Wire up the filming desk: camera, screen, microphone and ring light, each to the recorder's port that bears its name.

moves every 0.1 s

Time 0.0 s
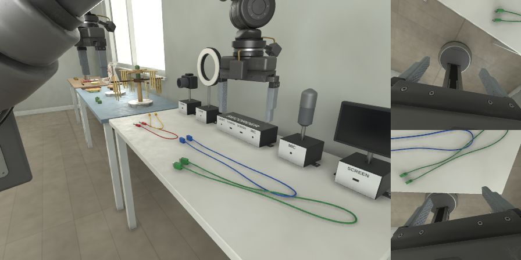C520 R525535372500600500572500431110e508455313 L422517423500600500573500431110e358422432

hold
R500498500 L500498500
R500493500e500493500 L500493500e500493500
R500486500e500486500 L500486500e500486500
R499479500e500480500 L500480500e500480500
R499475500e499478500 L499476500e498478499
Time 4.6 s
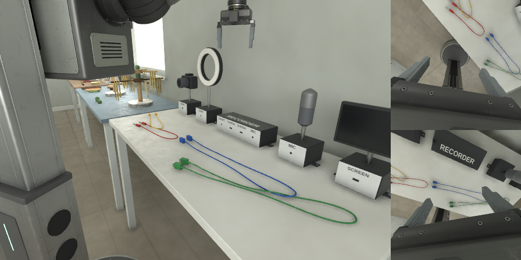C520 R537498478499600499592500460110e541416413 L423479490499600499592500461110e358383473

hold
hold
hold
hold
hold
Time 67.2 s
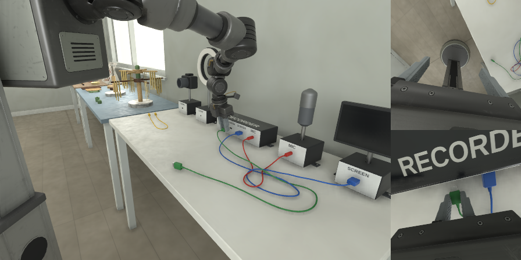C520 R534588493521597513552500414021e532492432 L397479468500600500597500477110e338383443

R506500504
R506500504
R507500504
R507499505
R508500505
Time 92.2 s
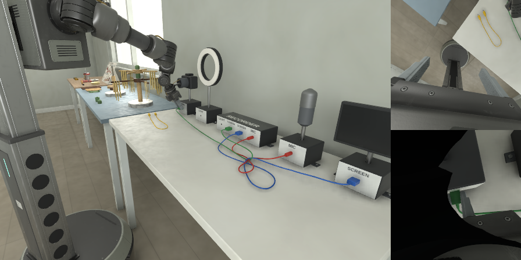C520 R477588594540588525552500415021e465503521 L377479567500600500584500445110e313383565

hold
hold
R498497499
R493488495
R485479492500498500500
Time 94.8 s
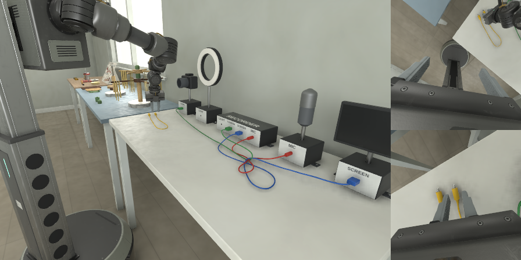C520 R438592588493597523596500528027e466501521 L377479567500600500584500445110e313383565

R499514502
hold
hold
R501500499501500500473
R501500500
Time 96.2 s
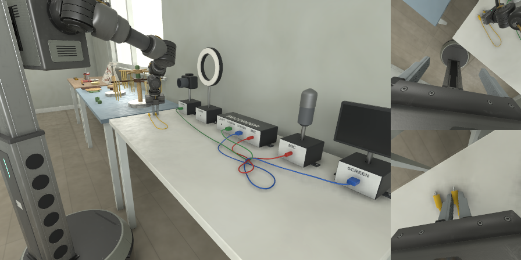C520 R438595589493597524596500528012e465503521 L377479567500600500584500445110e313383565

R502475497500502500500e509483500
R511466489500506500500
R521466477499510500500
R533474463499515500500
R541485455500519500500
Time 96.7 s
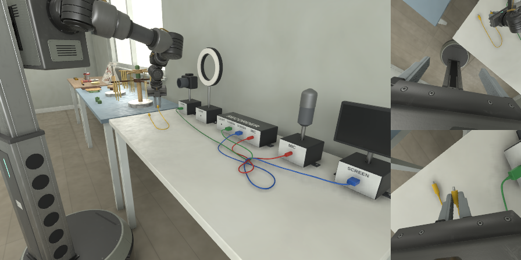C520 R445581581497597524599499515012e475495513 L377479567500600500584500445110e313383565

R546493449500522500500e536495450
R546496450500522500500e531495450
R545497450499522501500e527495449
R546497450499523500500e523495449
R546498449500523500500e520494447
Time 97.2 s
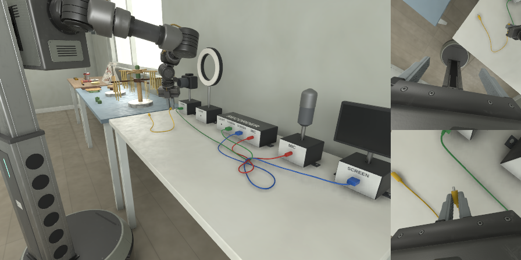C520 R468578555506597523597500476012e491493487 L377479567500600500584500445110e313383565

R545500450500522500500e516494448
R545501449500521500500e512494449
R545502450500521500500e509493450
R546503449500522500500
R545504450500522500500
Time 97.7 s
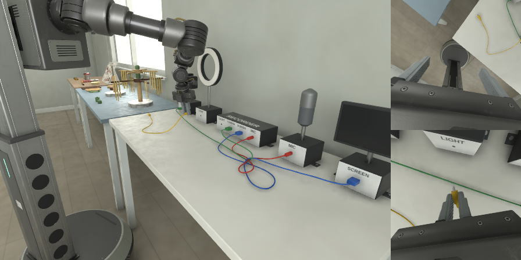C520 R491579529515597520581500441012e497489461 L377479567500600500584500445110e313383565

R545505450500522500500
R545507451500522500500
R545510460500519500500
R544514472500516500500
R536516489500510500500e500502502
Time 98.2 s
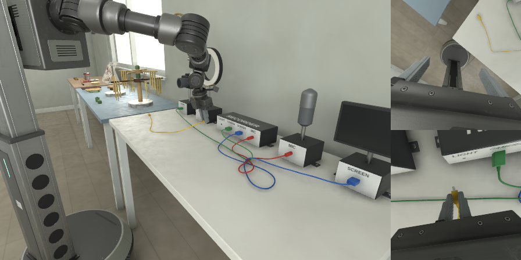C520 R514584507520597513556500417012e496488444 L377478567500600500584500445110e313383565

R528515501
R515509506500501499500
hold
hold
hold
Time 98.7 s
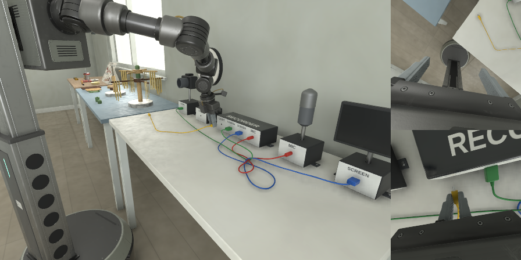C520 R521588507521597513552500415012e496489447 L377479567500600500584500445110e313383565

hold
R504501499
R509502498
R510501500
R509500504
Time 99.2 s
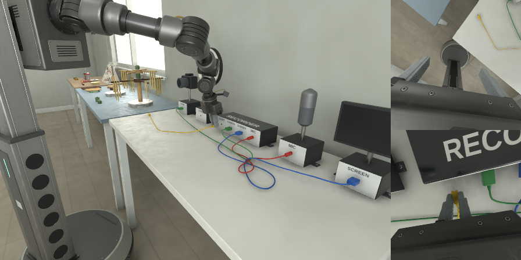C520 R524588507521597513552500415012e496489447 L377479567500600500584500445110e313383565

R508500506
R507500505499500500500
R507500504
R507499504
R507500505
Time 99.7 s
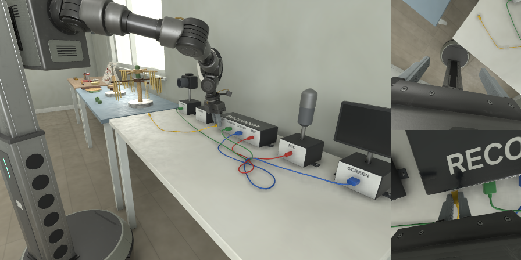C520 R527588509520597512552499415012e496490451 L377479567500600500584500445110e313383565

R510500506
R511501506
R512501507501500499500
R510501506
hold
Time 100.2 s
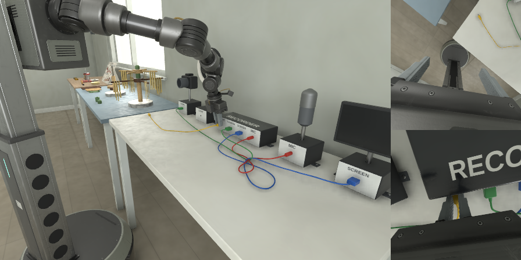C520 R529588510519598511553500415012e496491453 L376478567500600500584500445110e313383565

hold
hold
hold
R504501502
R500501499
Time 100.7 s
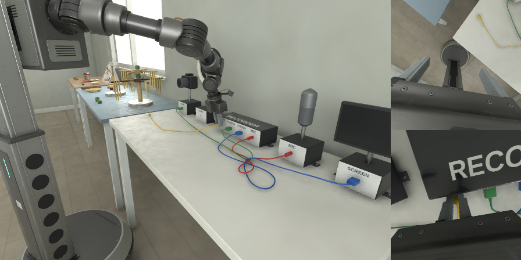C520 R529588510519597511553499415012e496491453 L376478567500600500584500445110e313383565

R498500499
R498500499
hold
hold
hold
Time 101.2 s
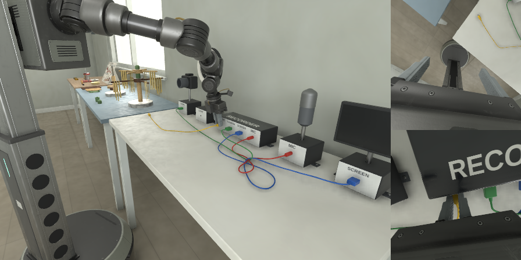C520 R529588510521597512552500415012e496490451 L377479567500600500584500445110e313383565

hold
R499500499500500501515
hold
R499499499
R499496500
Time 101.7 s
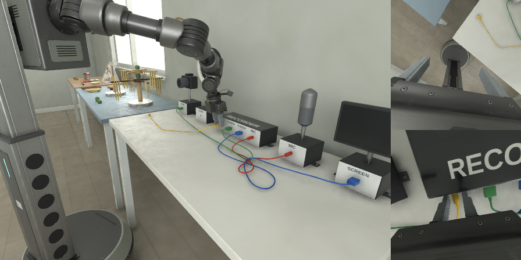C520 R529588510520597512552500415027e496490451 L377479567500600500584500445110e313383565

R494486498
R486476497500498500500
R472471505500493500500
R459474516500487500500
R451484529500483500500e502495513
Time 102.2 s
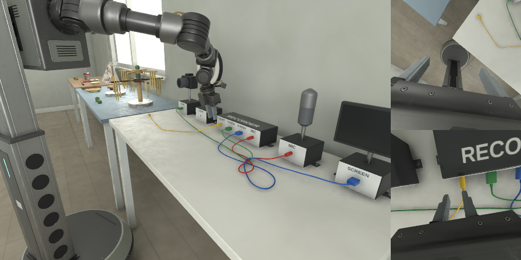C520 R518578512519597514560500420027e497486447 L377478567500600500584500445110e313383565

R449494538500480500500e501501526
R449500542499479500500e500506534
R449501542499478500500e498509538
R448502541500478501500e497508539
R448501540500479501500e495508540
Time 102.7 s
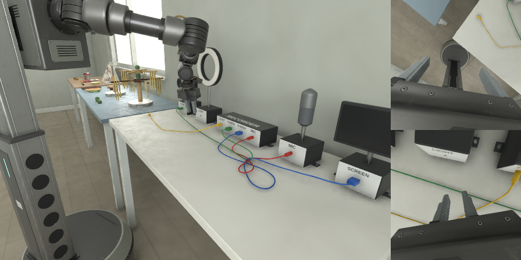C520 R493577532513597520585499447027e497488463 L377479567500600500584500445110e313383565

R447501541500478500500e493507543
R448501541500478500500
R448502541500478500500
R448502541500479501500
R448503540500479501500
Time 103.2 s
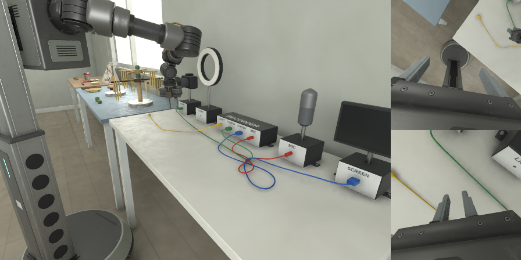C520 R467577553504597523598500482027e491492486 L377479567500600500584500445110e313383565

R447503540500478500500e478504549
R448503540500478500500e475502548
R448503541501479500500e471503548
R450504539500480500500
R454507536500481500500
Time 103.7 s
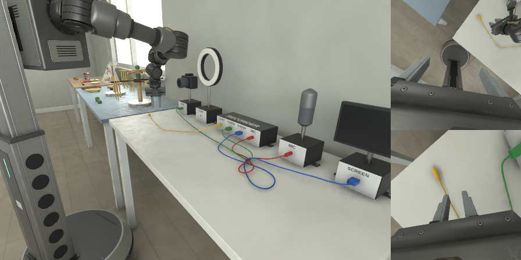C520 R440580574495597523598500520027e478495511 L377479567500600500584500445110e313383564

R465512529500485500500
R477517519501491500500
R490512509501496500500
hold
R500500500
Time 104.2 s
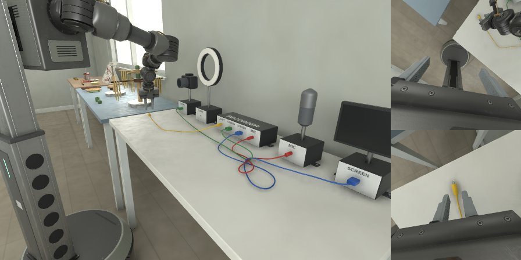C520 R430585583492597522594500535027e468498520 L377479567500600500584500445110e313383564

hold
hold
R498511503
R497522505
R496527506500501501500
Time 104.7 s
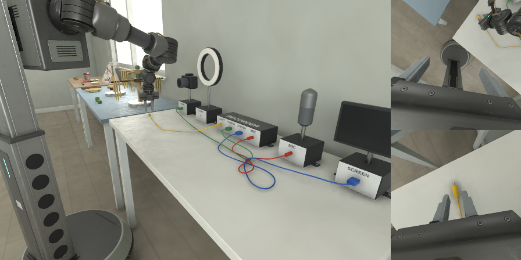C520 R429589584492597522594500535027e466501521 L377479567500600500584500445110e313383564

R497522506
R498514503
R499505501
hold
R500500500500500500473
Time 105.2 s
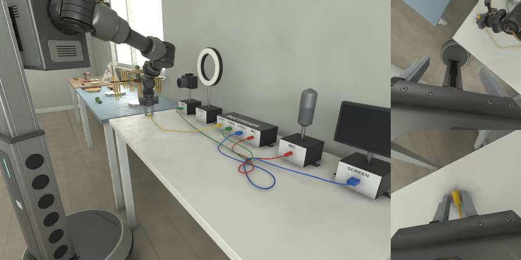C520 R428595586491597523594501534027e463505522 L377479567500600500584500445110e313383564

hold
hold
hold
hold
hold
hold
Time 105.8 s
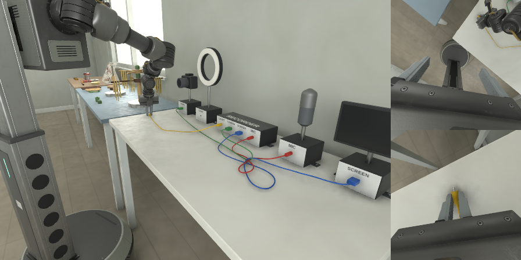C520 R428595586491597523594501534013e463505522 L377479567500600500584500445110e313383564

hold
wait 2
R500489500e503491502
R502478499500501500500e507484502
R509467494500506500500
R518465487500512500500
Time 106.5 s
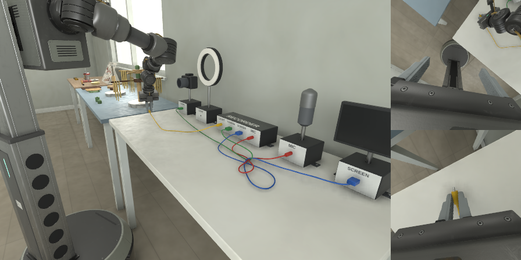C520 R429588585492597523595501531012e467500521 L377479567500600500584500445110e313383565

R532471478500520500500
R545482470500527500500
R551491466500531500500
R552495465499532500500e527495464
R552497465499532500500e524494465
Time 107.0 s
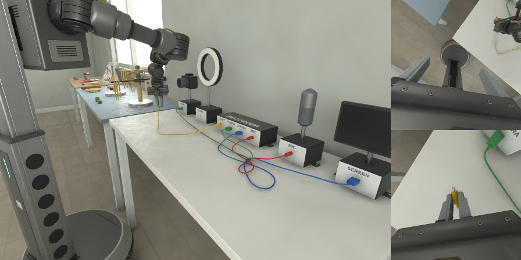C520 R451579570503597524599501485012e481496505 L377479567500600500584500445110e313383565

R551499466500532500500e521496465
R552502464500533499500e518499465
R552504464500533499500e515500466
R552507465500532500500e513500467
R550510468500530500500e510501471
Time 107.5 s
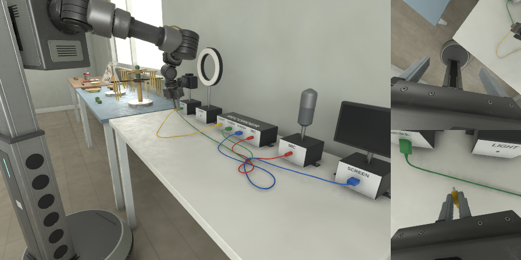C520 R477580552516597518575500434012e490495487 L377478567500600500584500445110e313383565

R547513477500525500500e506502480
R543515488500519500500
R533515499500511500500
R524514505
R513508506500501499500
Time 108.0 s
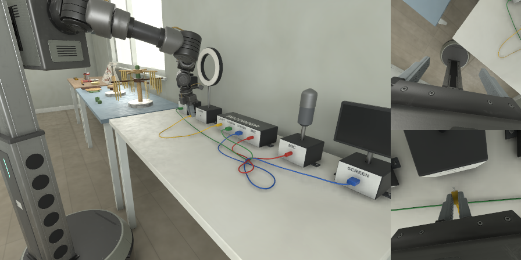C520 R497587546520597513553500415012e491497482 L377479567500600500584500445110e313383565

hold
hold
R499499499500500500500
hold
R502501499
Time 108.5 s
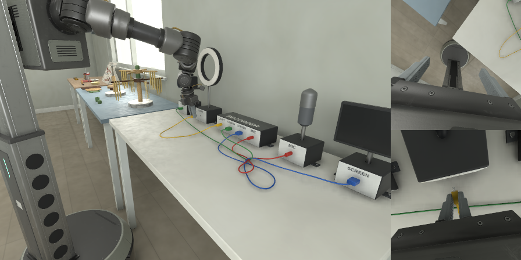C520 R498588547521597513552500415012e491497482 L377479567500600500584500445110e313383565

R506502499500500501500
R509501499
R508500502
R507500504
R506500505
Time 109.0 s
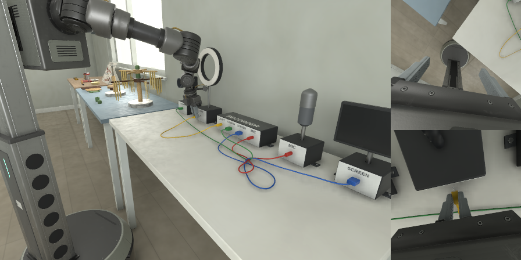C520 R501588547520597513552500415012e491497483 L377479567500600500584500445110e313383565

R507499504
R507499504
R507500504
R508500505
R511500507500501499500
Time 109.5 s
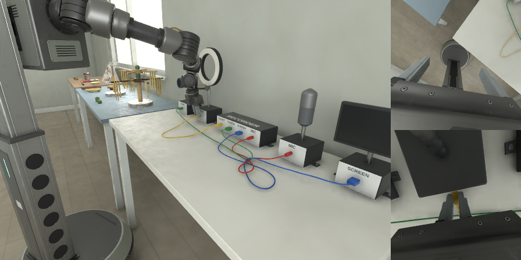C520 R504588549519597512553500415012e490497485 L376478567500600500584500445110e313383565

R512501507
R512501507
hold
hold
hold
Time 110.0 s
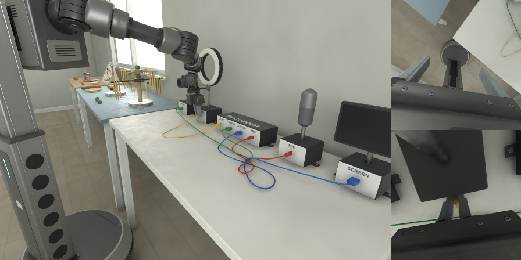C520 R505588550518598511552500415012e490497487 L376478567500600500584500445110e313383564

hold
R504501502
R499501499
R498501498
hold
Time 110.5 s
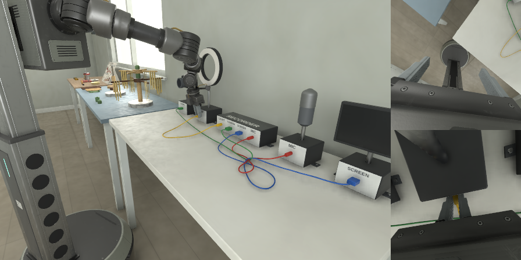C520 R505588550520597512552500415012e490497485 L377479568500600500584500445110e313383565

hold
R499501499500500500515
hold
R499500499
R498497499
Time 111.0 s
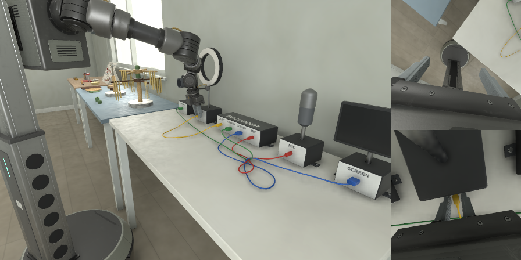C520 R505588549520597512552500415027e490497485 L377479567500600500584500445110e313383565

R494486496
R488476491500498500500
R481469480500490501500e512481476
R475469468499481501513e514479465
R472476457498471502500
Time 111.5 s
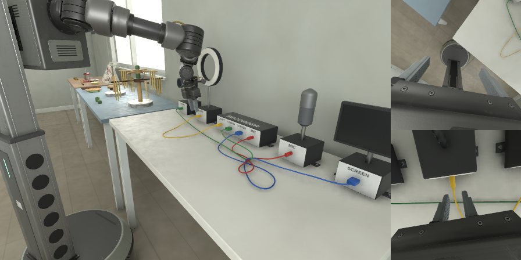C520 R497577542518597515563500422027e495490475 L377479568500600500584500445110e313383565

R470485451498465502525
R470489449497462502500
R470491449497461502518
R471491449497461502500
R471491449497461501512
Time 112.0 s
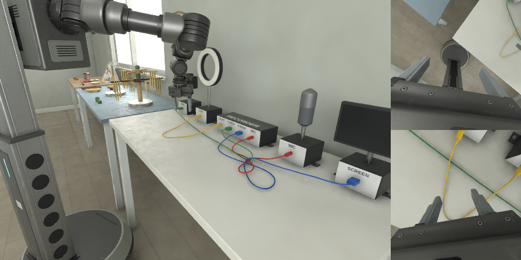C520 R483570517505598518597500475065e497485450 L377479567500600500584500445110e313383565

R471491448497461501500
R472492451497463501503
R477493458497469500500
R482494468498476500500
R490497482498486500500
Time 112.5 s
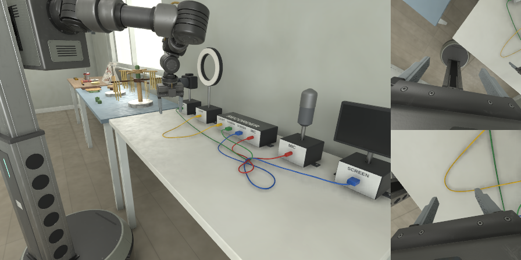C520 R470566495495599514594500533080e495480432 L377478567500600500584500445110e313383565

hold
hold
hold
R500500500
hold
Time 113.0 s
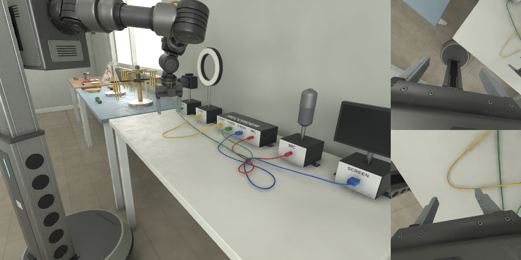C520 R469566493495599512593500537080e495480432 L377479567500600500584500445110e313383565

hold
hold
hold
hold
hold
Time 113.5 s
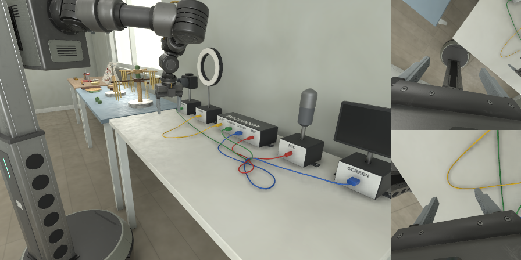C520 R469566493495599512593500537080e495480432 L377479567500600500584500445110e313383565

hold
hold
hold
hold
hold
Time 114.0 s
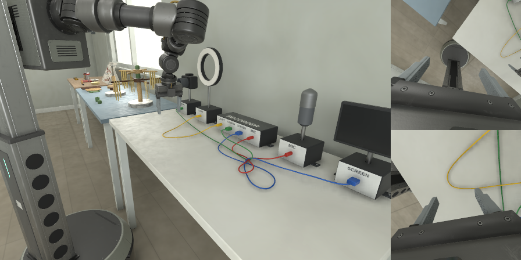C520 R469566493495599512593500537080e495480432 L377479567500600500584500445110e313383565

done
